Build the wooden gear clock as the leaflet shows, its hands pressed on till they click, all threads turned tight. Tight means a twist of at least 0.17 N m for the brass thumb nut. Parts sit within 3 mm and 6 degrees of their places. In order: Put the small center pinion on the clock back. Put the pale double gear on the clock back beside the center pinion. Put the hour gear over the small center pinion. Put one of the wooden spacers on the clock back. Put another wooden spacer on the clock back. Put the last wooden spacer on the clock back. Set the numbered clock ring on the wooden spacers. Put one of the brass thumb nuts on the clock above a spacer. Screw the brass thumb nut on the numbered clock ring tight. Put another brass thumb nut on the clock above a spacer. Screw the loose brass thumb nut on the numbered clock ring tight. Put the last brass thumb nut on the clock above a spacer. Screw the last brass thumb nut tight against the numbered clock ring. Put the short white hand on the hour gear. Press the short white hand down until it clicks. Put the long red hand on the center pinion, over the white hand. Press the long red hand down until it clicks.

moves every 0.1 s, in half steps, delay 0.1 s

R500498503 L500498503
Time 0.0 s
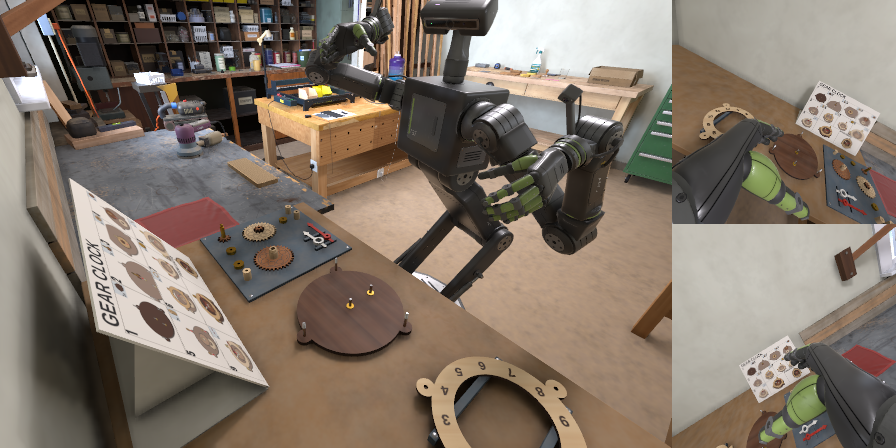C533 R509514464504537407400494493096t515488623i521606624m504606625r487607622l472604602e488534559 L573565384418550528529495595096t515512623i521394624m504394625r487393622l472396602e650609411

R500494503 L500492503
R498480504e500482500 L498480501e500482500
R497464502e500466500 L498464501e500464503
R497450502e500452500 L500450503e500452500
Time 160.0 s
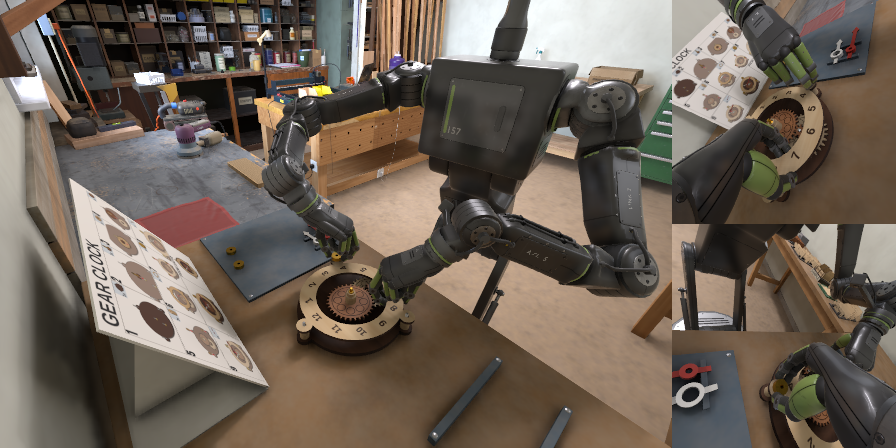C533 R502613391500600500599500489017t516531623i524563625m506565625r490540564l479539557e481554463 L532616362498600499600502494026t515473624i523433625m506432625r490457556l478458551e630592356

Rr500500497
Rr500500497l500500498
R501498502500510500500t501512497i499493498m500493498r500500497l500500498e497496510
R501498502500532500500t501514495i499492497m499492497l500500498e492496526
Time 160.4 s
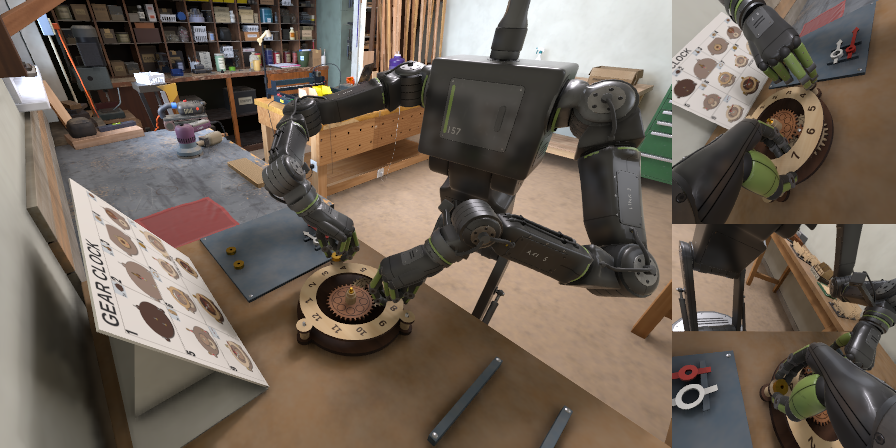C533 R502613391500600500599500488018t515531624i524563626m506565625r490540560l479540555e480554464 L532616362497600499600502494026t515473624i523433625m506432625r490457556l478458551e630592356

R501498502500554500500r500501497l500501498
R504498502500574500500l500501498
R504498502500584500500t502512496i499494498e487486570
R502498503500588500500t502511497i499495499m500493498r499501499l500501499
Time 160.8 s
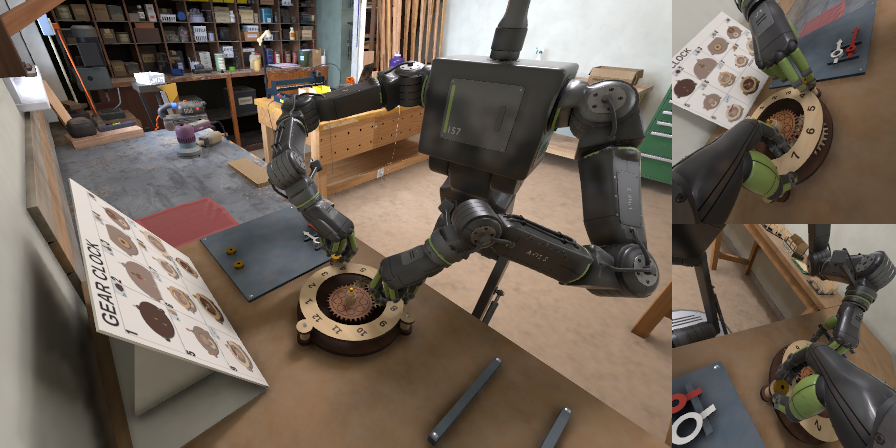C533 R503613391500600500585500447016t515532623i524561625m506565625r490541557l479541552e478553476 L532616362498600499600502494026t515473624i523433625m506432624r490457556l478458551e630592355

R502498503501586502500t502512497
R504498502501580502500t502514496i498493498m500491497r500501499
R504500502500574500500r500502499e499498528
R502500503500572500500
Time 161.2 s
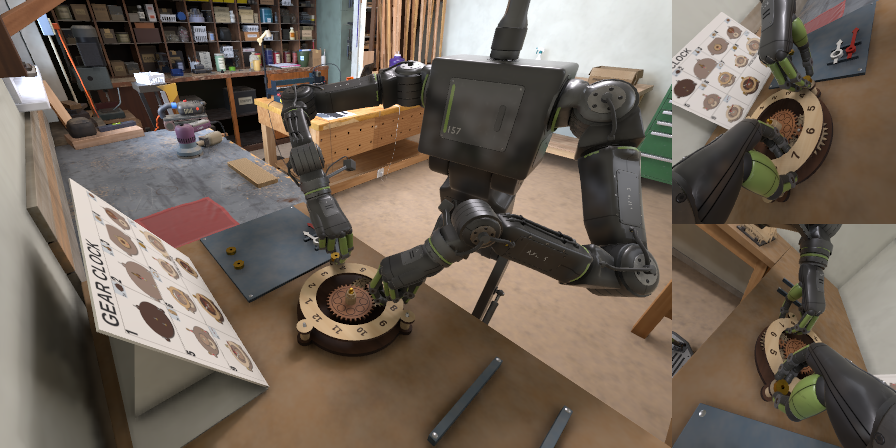C533 R503612391500600500540500408016t515532623i524562625m506565625r490542556l478541551e476550485 L532616362498600499600502494026t515473624i523433625m506432624r490457556l478458551e630592356

R501500502501576502500
R501500502501578502500
R501500502501584502500
R500500500501594502500 Lt500485496m500508497
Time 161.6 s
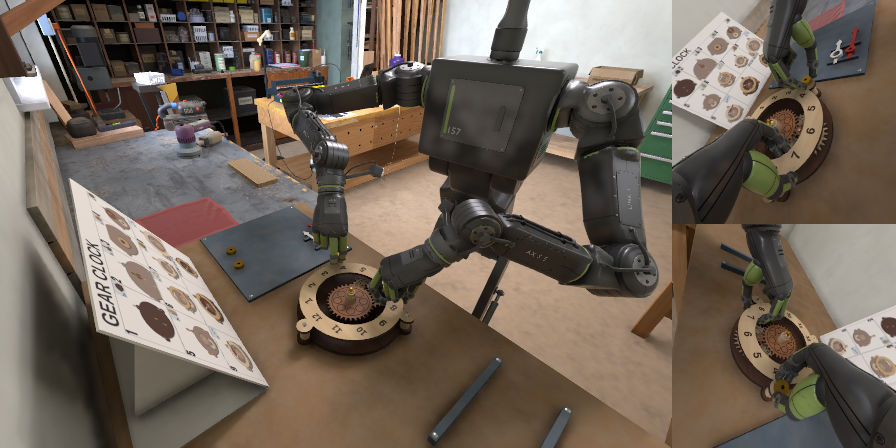C533 R503613391500600500486500401016t515532623i523562625m506565625r490543556l478541551e477554485 L532616362498600499600502494026t516473624i523433625m506432625r490457556l478458551e630592355

R500500500501602502500
R500498500501604502500
R500498500501604502500e526536411
R500498500501596502500t500508498i499495499m500494498
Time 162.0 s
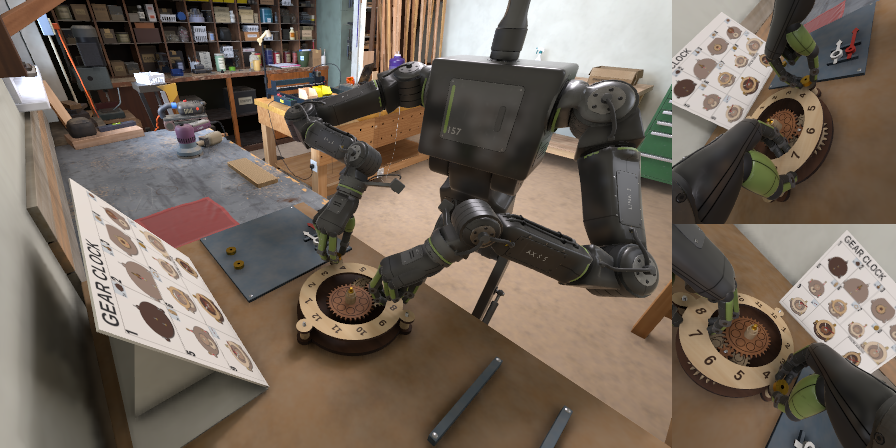C533 R503612390500600500423500436016t516532624i523562625m506565625r490543556l478541551e482563469 L532616362498600500600502494026t515473624i523433625m506432625r490457556l478458551e629592356

R501498502501582502500t499508498
R502498503503566500500e523508441
R501498504502546499500t500505499i500498499m500497499e511486457
R500498503500526500500t501500500i500500499m500499500
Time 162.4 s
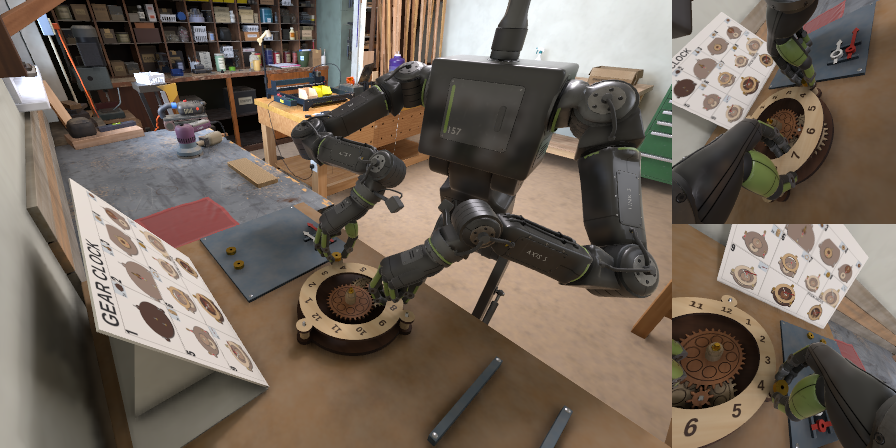C533 R504612390500600500401500487017t515531624i523561625m506565625r490543556l478541551e487566457 L532616362497600500600502494026t515473624i523433625m506432625r490457556l478458551e630592356

Rt501499500i500503500m500502500e499486488
R500500503501498502500t501497499i500505500m500505500
R500500503501482502500t500495500i500507501m500506500r500499502l500499501e489480508
R501498502500464500500t499495500i500506500m500503500r500497503l500499504
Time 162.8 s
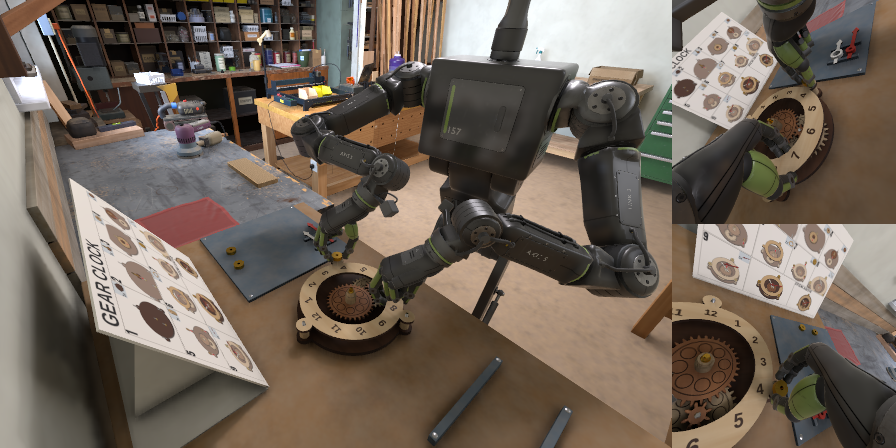C533 R503613391500600500400500492024t516527624i524565625m506568625r490543556l478541551e486563456 L532616362497600499600502494026t515473624i523433625m506432625r490457556l478458551e630592355

R501496502499444498500t499497500i500503500r500498506l500499503
R504498502499426498500t499499500r500499503l501499505
R502498503500412500500r500500502l501499504
R502498503500402500500r500500502l501499504
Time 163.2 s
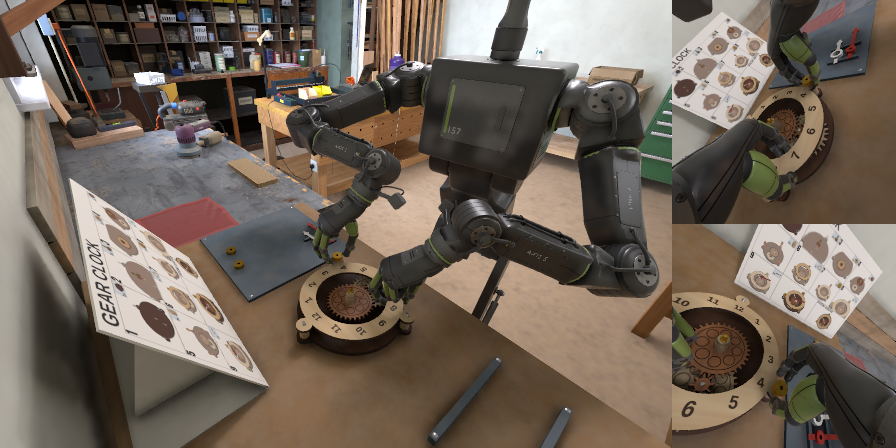C533 R503613391500600500414500449031t515524624i524570625m506570625r490540561l478540556e480558468 L532616362497600499600503494026t515473624i523433625m506432625r490457556l478458551e630592356

R502498503499398498500l500500502
R502496503499396498500r500500502
R500496503499404498500r500500502l500500501e488456551
R500498500499416498500r500500502
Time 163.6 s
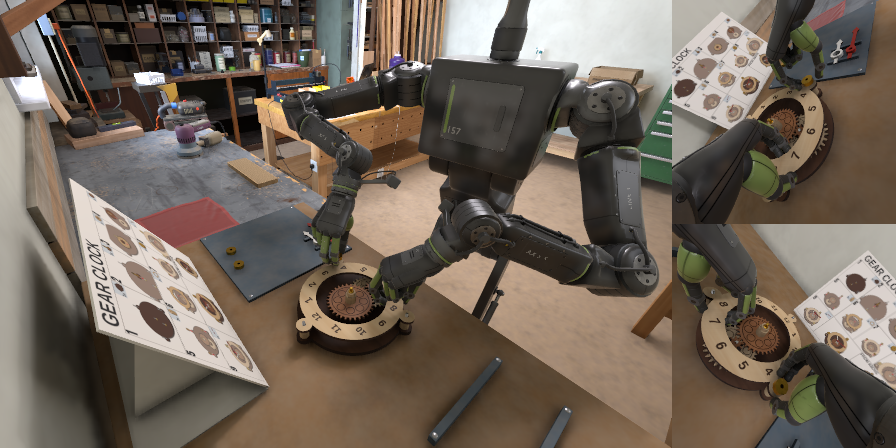C533 R503613391500600501463501407031t515524624i524570625m506570625r490540563l478539559e477553481 L532616362498600499600502494026t515473624i523433625m506432625r490457556l478458551e630592356

R500496500499424498500r500500502
R500496500499430498500
R500496500497432500500
R500498500497434500500
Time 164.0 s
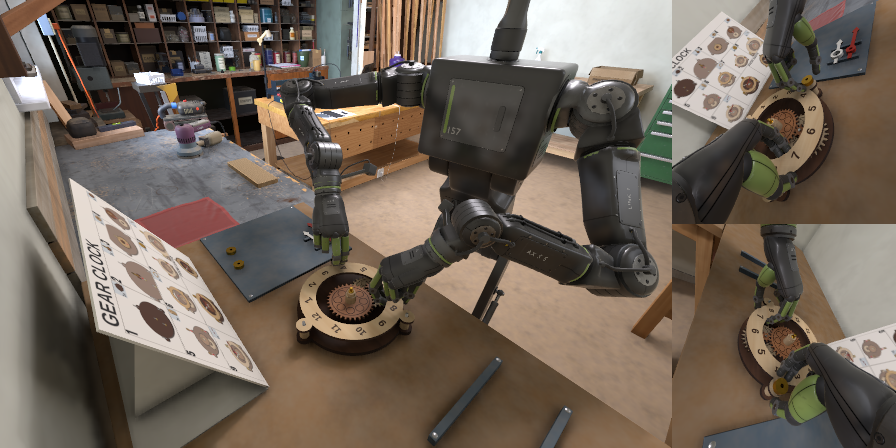C533 R503613391500600501525501403031t515524624i524570625m506570625r490540566l478539560e476545484 L532616362498600499600502494026t515473624i523433625m506432625r490457556l478458551e630592355

R502498499500428500500e504522475
R502496499500420500500e508544464
R503496500499414498500
R503498500499412498500t500505499i500498499m500497499r500500499l500500499
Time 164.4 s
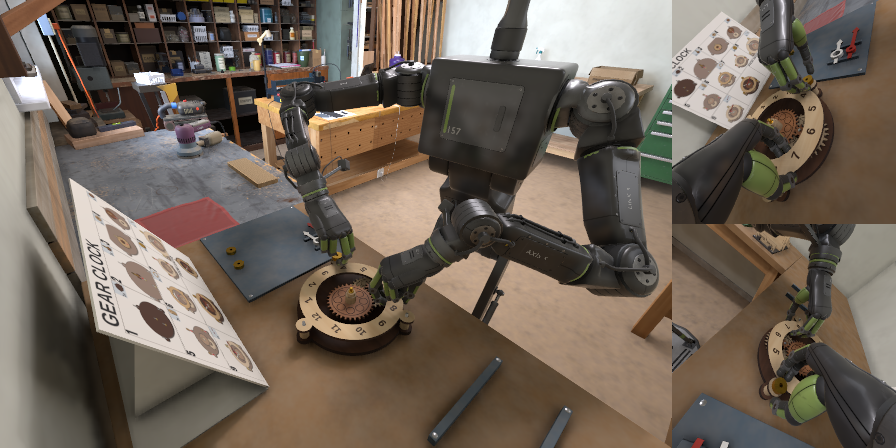C533 R502613391500600501572501430031t515524624i524570625m506570625r490540566l478539560e477551477 L532616362498600499600502494026t515473624i523433625m506432625r490457556l478458551e630592355

R502496499497414500500t500504500i500495500m500495500r500500501l501500500
R502496499498428501500t500504500i500496500r500500501
R503498500500444500500i500497501m500496501
R501498502500468500500t500503500i500502500m500495500
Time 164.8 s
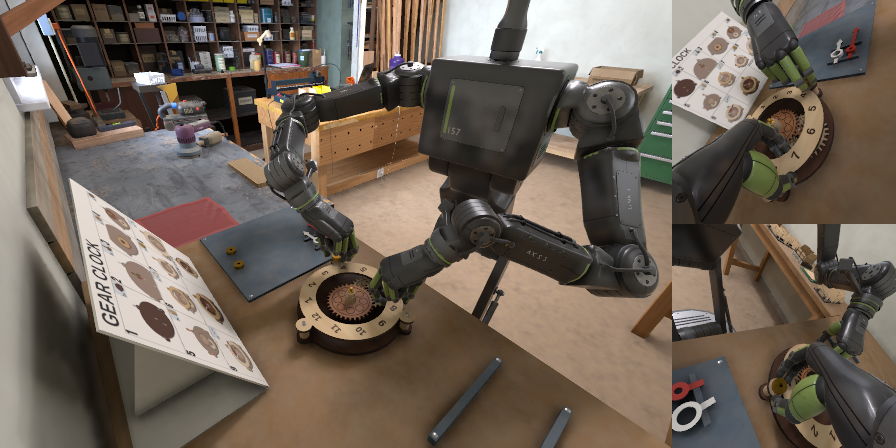C533 R502613391500600500598500480023t515528624i524566625m506566625r490540566l479539560e480554464 L532616362498600499600502494026t515473624i523433625m506432625r490457556l478458551e630592355

R501498502501486502500m500501500
R500498503501498502500t500503501
R501500502501504502500t500503500
Rt500504500
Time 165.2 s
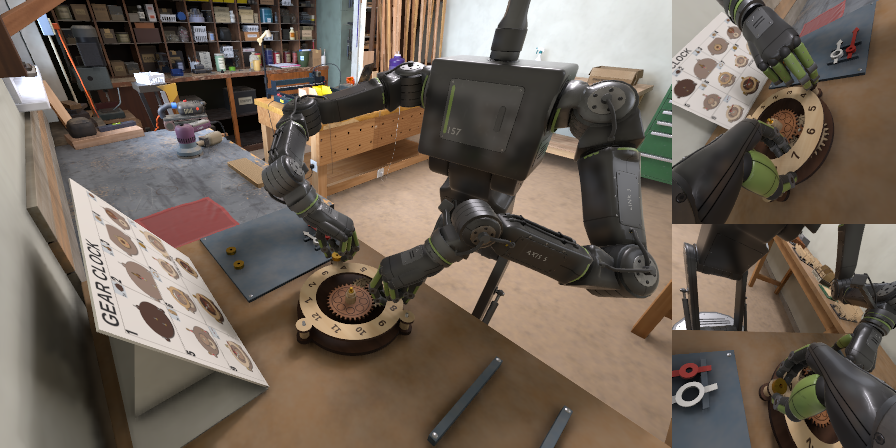C533 R502613391500600500600500490022t515531625i524568625m506566626r490540567l479539560e480554463 L532616362497600499600503494026t515473624i523433625m506432625r490457556l478458551e630592355

Rt500501500m500499500
Rt500507498i499497499m500496498r500500498l500500499
Rt501512496i499494498m500493497r500500497l500500497
Rt501509497i500496499m500495498r500500497
Rt501509497r500500497l501500497
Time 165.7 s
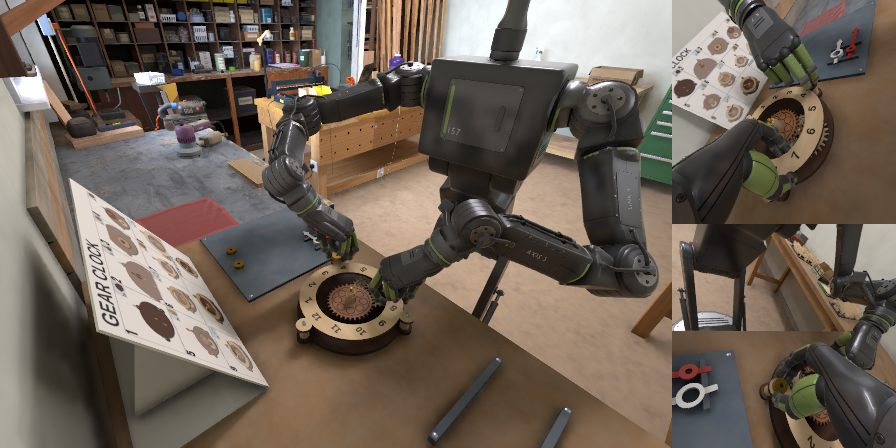C533 R502613391500600501599500489018t515533624i523566624m506565625r490540564l479539558e480554463 L532616362498600499600502494026t515473624i523433625m506432625r490457556l478458551e630592355

R504496502t501511497i500496500m500494499r500500497
R506496501r500500497l500500498
Rm500494498r500500497l500500498e500494497 Lt502485497
Rl500500498
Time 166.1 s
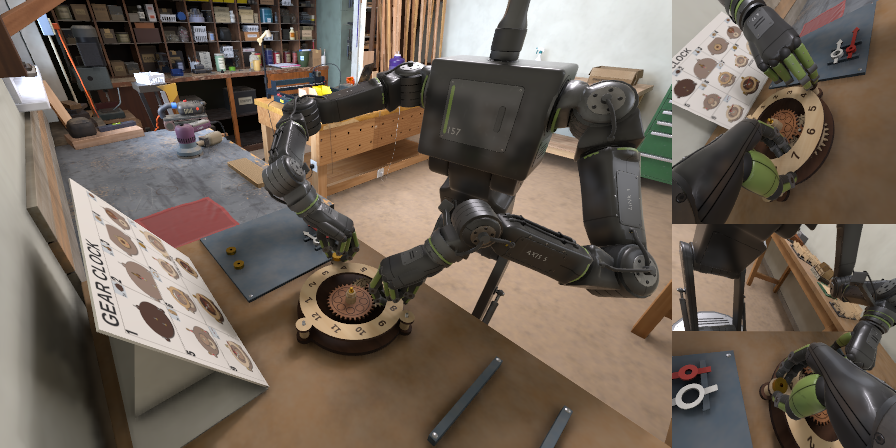C533 R503613391500600501599500489018t516533624i524566625m506565626r490540561l479539555e480553463 L532616362498600499600502494026t514473624i523433625m506432625r490457556l478458551e630592355

Rr500501497l500501498
hold
R501498502500514500500
R501498502500534500500m500495498r499501499l500501499
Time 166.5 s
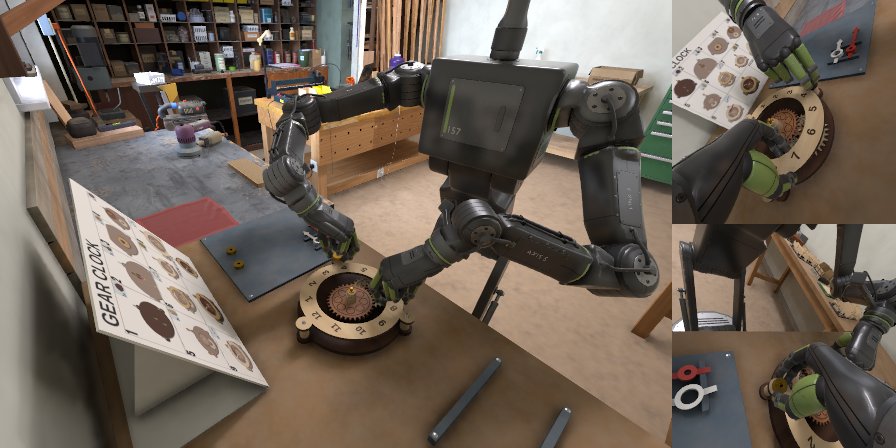C533 R503613391500600501599500488017t516533624i524566625m506565625r490541558l479540553e480553464 L533616362498600499600502494026t515473625i523433625m506432625r490457556l478458551e630592355

R502498503498556501500
R504498502498574501500e486492568
R504498502500584500500r500501499l500501499
R503498500500586500500
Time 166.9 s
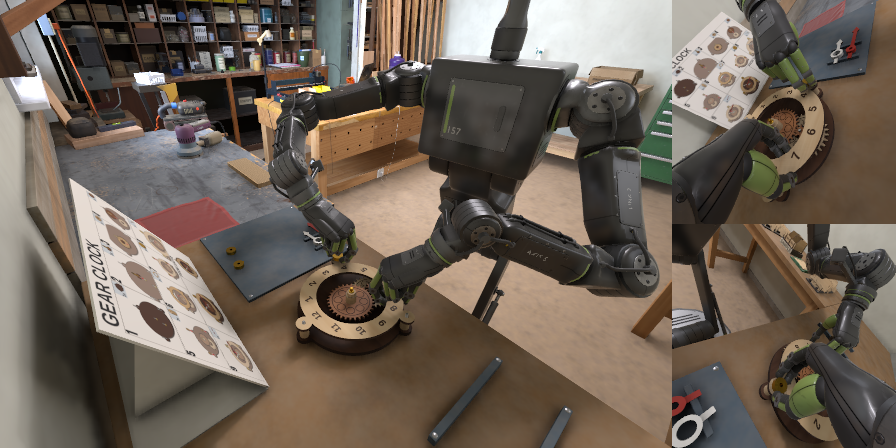C533 R503613391499600500584501446017t515533624i524566625m506565625r490542557l478541552e477552477 L532616362498600499600502494026t515473625i523433625m506432625r490457556l478458551e630592355

R503498500500582500500
R504498499500578500500
R504498499500574500500
R504498499500572500500r500501499 Lt503484496m500508498
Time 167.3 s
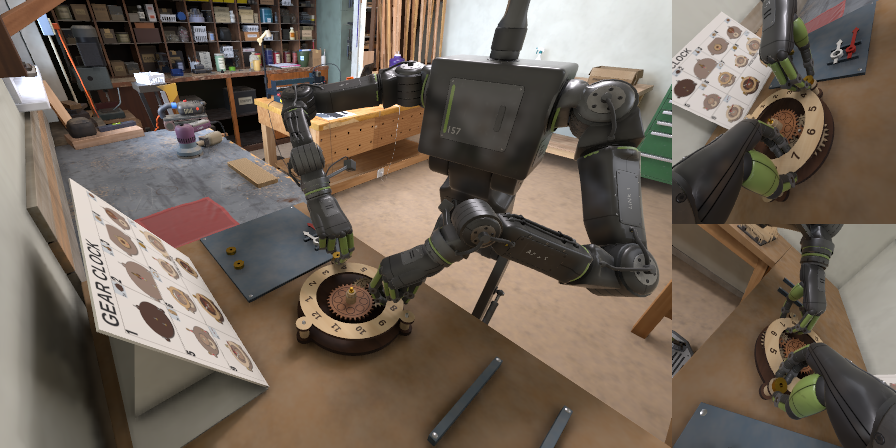C533 R503613392499600500539501408017t515533624i524565625m506565625r490542556l478542551e476549485 L532616362498600499600502494026t515473625i523433625m506432625r490457556l478458551e630592355

R503498498500574500500t502514496i499496499m500494498
R503498498500576500500t502516495i499495498
R503498498500580500500t503517494m500493497
R502498496501592502500
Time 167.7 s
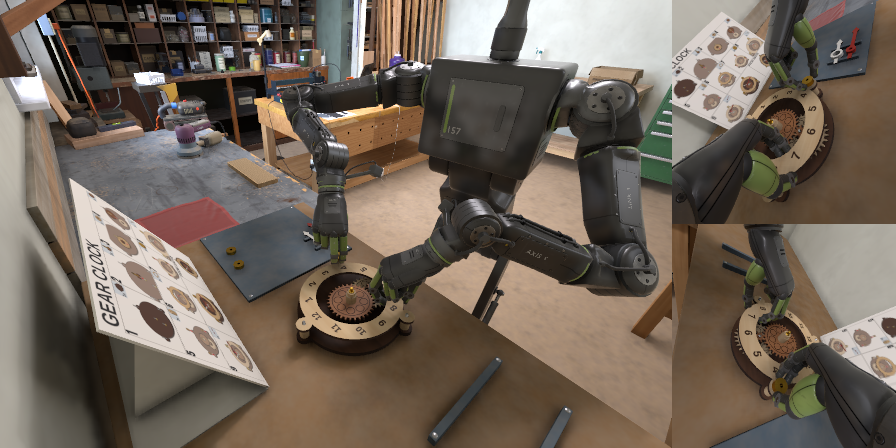C533 R504613392500600500487500401017t515533624i524565625m506565625r490543556l478542551e477553485 L532616362498600499600502494026t515473625i523433625m506432625r490457556l478458551e630592355

R502498496501602502500
R500498497501606502500
R500498497501602502500e526538411
R500498497501598502500
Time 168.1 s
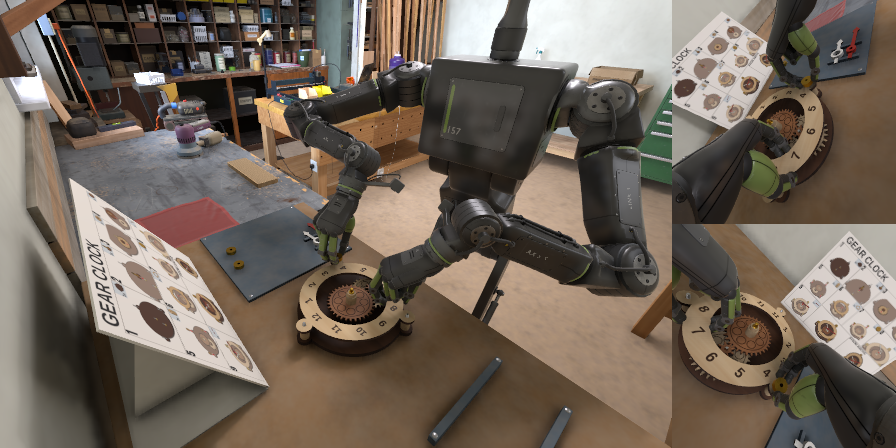C533 R504613391501600499424500435017t515533624i524565625m506565625r490543556l478542551e481562470 L532616362498600499600502494026t515473625i523433625m506432625r490457556l478458551e630592355

R502496499501586502500
R501498502503568500500e527510435
R501498502503550500500t501508498i499496499m500496499e513488450
R500496503503530500500t500501500i500499500m500499500
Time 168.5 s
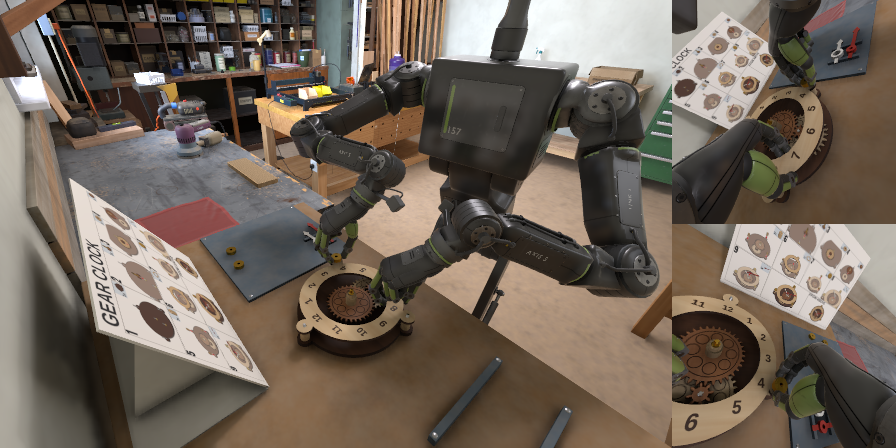C533 R504613390500600499401500485017t515534624i524566625m506565625r490543556l478542551e486565457 L532616362498600499600502494026t516473625i523433625m506432625r490457556l478458551e630592355

Rt500498500i500502500m500502500e501486484
R501498504503498500500t500496500i500504500m500504500
R502500503501486502500t500496500i500504500m500504500e491480504
R501500502500468500500i500502500m500502500
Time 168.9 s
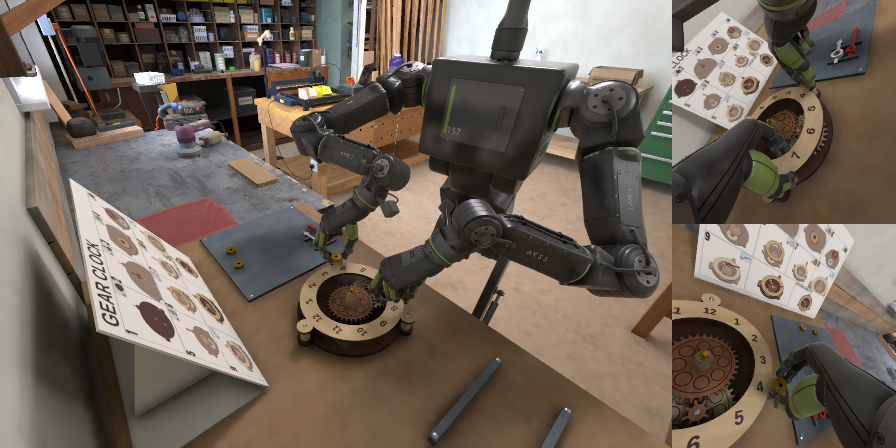C533 R504613390500600500400500492024t515530624i524569625m506568625r490543556l478542551e485562456 L533616362497600499600502494026t516473625i523433625m506432625r490457556l478458551e630592355

R501498502500446500500t500496500i500499500r500498504l501498502
R501498504500428500500t500496500r500499503l500499503
R501498504499414498500i500500501r500498506l501498506
R501498504499404498500r500499504l500499504 Lt501484495
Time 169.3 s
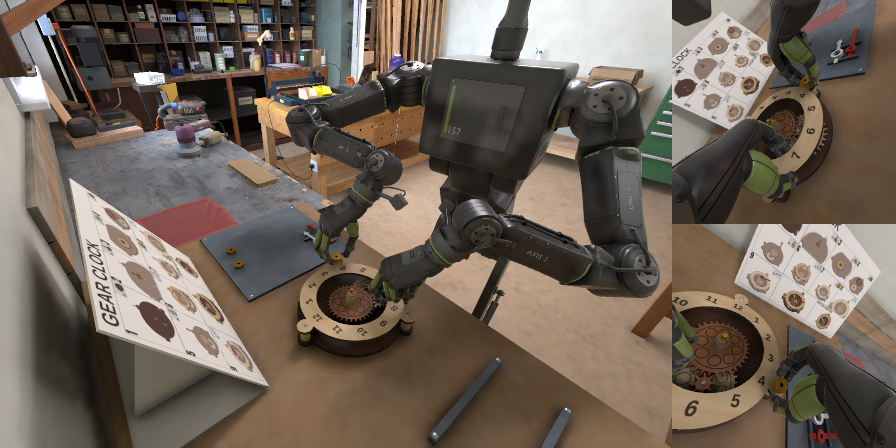C533 R504613390500600500409500458028t515526624i524569625m506569625r490541558l478541553e482558463 L533616362497600499600503494026t516473625i523433625m506432625r490457556l478458551e630592355

R501498504500398500500l500500502
R501498504500396500500r500500502l500500502
R501496502499402498500r500500502l501499502e487458557
R501496502499416498500r500500502l501499502
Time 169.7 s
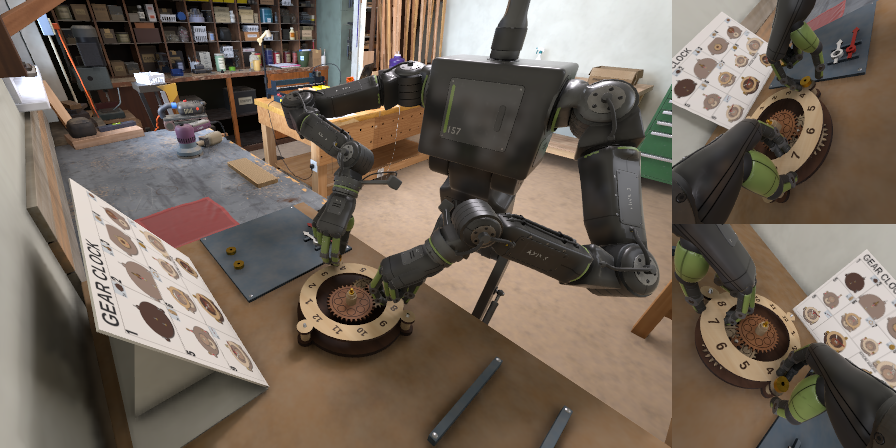C533 R503613391499600501470501405030t515524624i524570626m506570625r490540563l478540558e476549483 L533616362498600499600502495026t515473624i523433625m506432625r490457556l478458551e630592355

R501496502499426498500r500500502
R500498500499430498500
R500498500499432498500
R500498500499434498500
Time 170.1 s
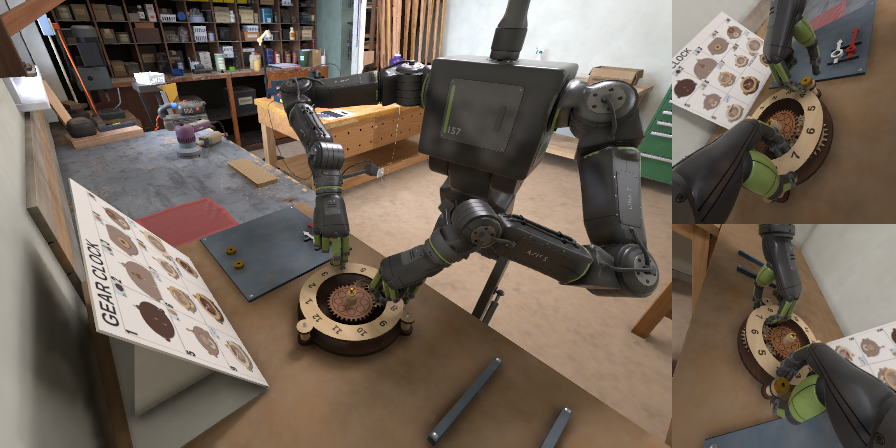C533 R503613391500600501524501403030t515524624i524570626m506570625r490540565l479539559e476544484 L532616362497600499600502494026t515473624i523433625m506432625r490457556l478458551e630592355

R500496500500432500500
R503496500500426500500e507544472
R503496500497418500500t500501500i499498500m500498500r500500501l500500501
R502500503499414498500t501504499i499496499m500498499r500500501l500501500
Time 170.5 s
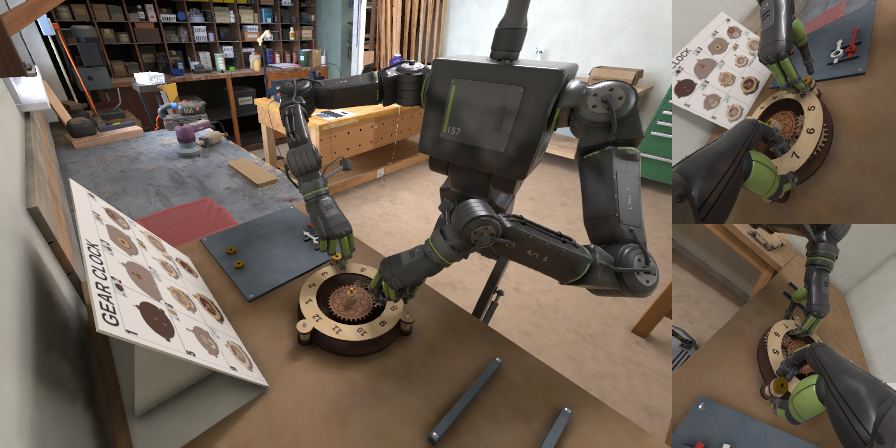C533 R503613391500600501569501428030t515524624i524570626m506569625r490540565l479539559e477550478 L532616362497600499600503494026t515473624i523433625m506432625r490457556l478458551e630592355

R502496499500412500500t500502500i500496500m500498500
R502498499500424500500t500504500i500495500m500495500
R503498500498438501500i500495500m500501500l500500501
R501498502498462501500t500504500i500494500m500502500e510498463
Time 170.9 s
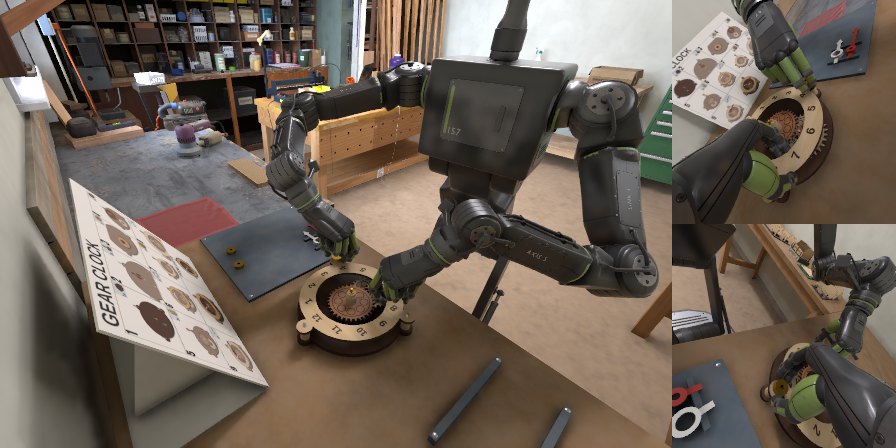C533 R503613391500600500597500478022t515528624i524564626m506566625r490540566l479540559e480553465 L532616362497600499600503494026t515473624i523433625m506432625r490457556l478458551e630592355

R501498502500482500500t500499500i500494500
R501498502500496500500t500501500i500499500m500499500
R501498502500502500500t500506498i499497498m500496499r500500499l500500499
Rt501513496i499495497m500494498r500500497l501500497
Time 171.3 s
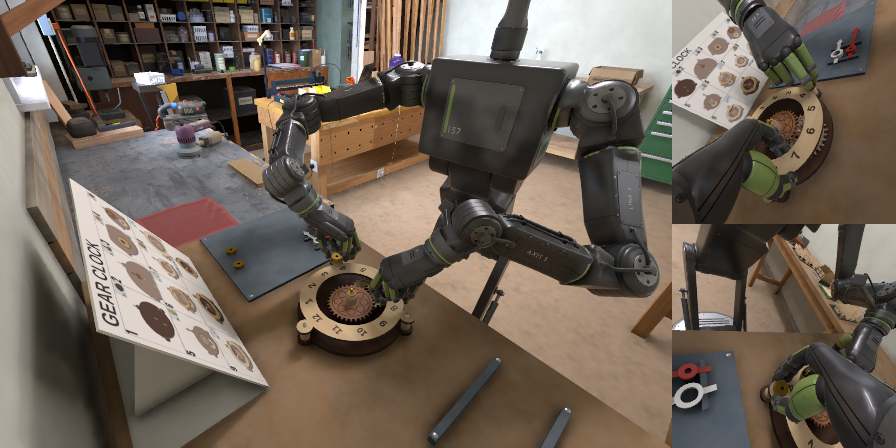C533 R503613391500600500600500490021t515528624i524561626m506567625r490540566l478539560e480552463 L533616362497600499600503494026t515473624i523433625m506432625r490457556l478458551e630592356

Rt501515496i499493497m500494498
Rt501511497r500500497l501500497
Rt500509498i499494499m500496499r500500497
R503498500501502502500r500500497l500500498
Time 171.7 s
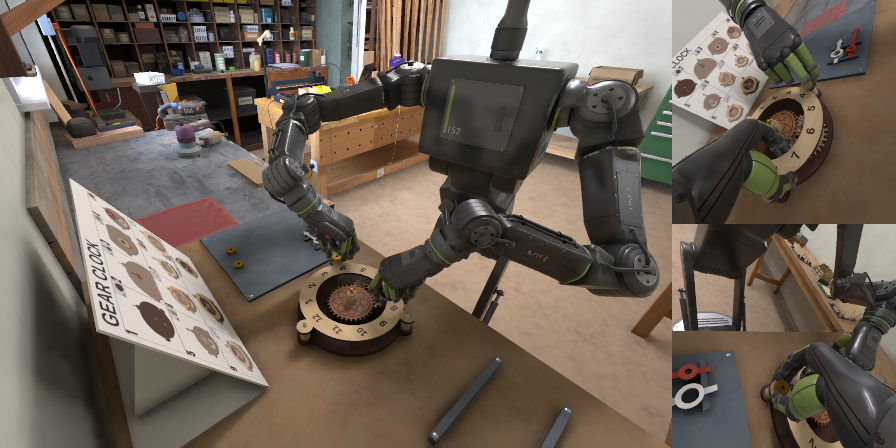C533 R503613391501600500599499489017t516531624i524561625m506565624r490540563l479540556e480552463 L532616362497600499600502495026t515473624i523433625m506432625r490457556l478458551e630592356

R503498500501518502500r500500497l500500498 Lt500484496m499508497
R503498500500540500500
R501498502498562501500r500501497l500501498e486494555
R501498502498578501500
